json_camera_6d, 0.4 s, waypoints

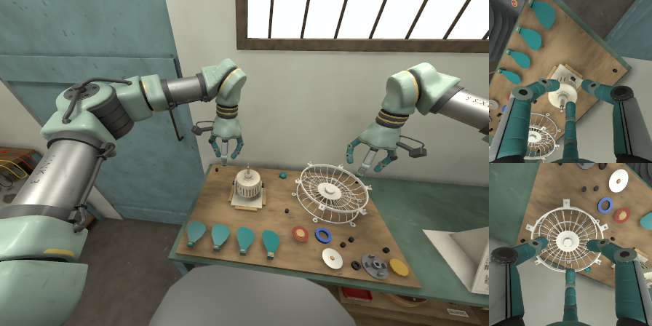R 371 12 517, 0 77 64, -99 -9 10, 66, tips 0 -48 147, 32 19 147, -32 19 147. L -64 -21 554, -10 77 62, -86 -38 34, 40, tips 0 28 147, 24 -14 147, -24 -14 147. Base. Camera 594, 0 -77 -64
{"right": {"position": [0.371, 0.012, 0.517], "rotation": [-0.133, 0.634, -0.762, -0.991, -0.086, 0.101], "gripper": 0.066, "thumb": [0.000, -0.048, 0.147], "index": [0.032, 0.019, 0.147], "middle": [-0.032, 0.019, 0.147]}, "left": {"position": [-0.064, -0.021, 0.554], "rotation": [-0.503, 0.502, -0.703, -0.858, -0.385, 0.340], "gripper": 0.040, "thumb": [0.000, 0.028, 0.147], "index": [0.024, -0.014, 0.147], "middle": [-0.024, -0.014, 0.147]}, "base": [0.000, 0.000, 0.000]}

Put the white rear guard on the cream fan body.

{"right": {"position": [0.407, 0.017, 0.567], "rotation": [-0.204, 0.647, -0.734, -0.979, -0.145, 0.143], "gripper": 0.043, "thumb": [0.000, -0.029, 0.147], "index": [0.025, 0.014, 0.147], "middle": [-0.025, 0.014, 0.147]}, "left": {"position": [0.032, -0.002, 0.554], "rotation": [-0.938, 0.136, -0.319, -0.321, -0.688, 0.651], "gripper": 0.041, "thumb": [0.000, 0.028, 0.147], "index": [0.024, -0.014, 0.147], "middle": [-0.025, -0.014, 0.147]}, "base": [0.000, 0.000, 0.000]}
